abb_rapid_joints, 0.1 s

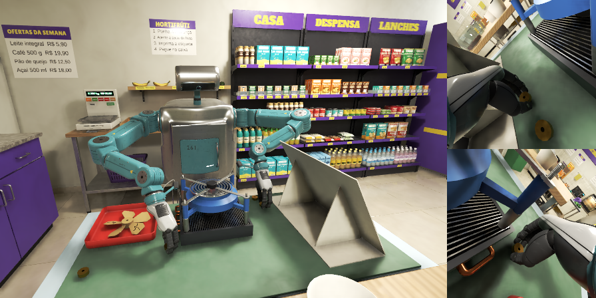R joints 89 35 -89 82 58 -50 37, 653 -158 806, 0 -1 -100, 94 33 0, 20, tips 15 25 124, 24 58 125, 6 61 125. L joints 109 54 -121 131 35 -68 98, 478 220 807, 0 0 -100, -100 -7 0, 20, tips 15 -29 124, 24 -65 125, 7 -64 125. Torso joints 211. Base. Camera 1263 -117 1291, -94 20 -28, 21 98 -1
T_ROB_R: MoveAbsJ [88.8,35.2,-89.0,82.2,57.9,-50.4,37.4], vmax, fine, tool0;
T_ROB_R: g_MoveTo 19.6;
T_ROB_R: Set_thumb [14.7,24.8,124.3];
T_ROB_R: Set_index [24.5,58.3,125.1];
T_ROB_R: Set_middle [5.9,60.6,125.3];
T_ROB_L: MoveAbsJ [108.6,54.3,-121.4,130.6,35.1,-67.9,97.9], vmax, fine, tool0;
T_ROB_L: g_MoveTo 19.7;
T_ROB_L: Set_thumb [15.3,-29.3,124.4];
T_ROB_L: Set_index [24.1,-64.5,125.4];
T_ROB_L: Set_middle [6.5,-63.6,125.1];
Set_torso [210.7];
Set_base [0.0,0.0,0.0];

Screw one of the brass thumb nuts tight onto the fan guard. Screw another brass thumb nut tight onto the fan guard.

T_ROB_R: MoveAbsJ [91.2,36.1,-87.7,83.3,61.9,-52.2,33.1], vmax, fine, tool0;
T_ROB_R: g_MoveTo 4.6;
T_ROB_R: Set_thumb [16.2,41.2,119.9];
T_ROB_R: Set_index [22.5,50.3,122.1];
T_ROB_R: Set_middle [5.4,52.8,122.3];
T_ROB_L: MoveAbsJ [113.7,56.3,-118.7,133.0,42.1,-69.5,93.1], vmax, fine, tool0;
T_ROB_L: g_MoveTo 4.4;
T_ROB_L: Set_thumb [17.4,-48.9,118.3];
T_ROB_L: Set_index [22.1,-53.5,122.5];
T_ROB_L: Set_middle [5.4,-54.6,122.1];
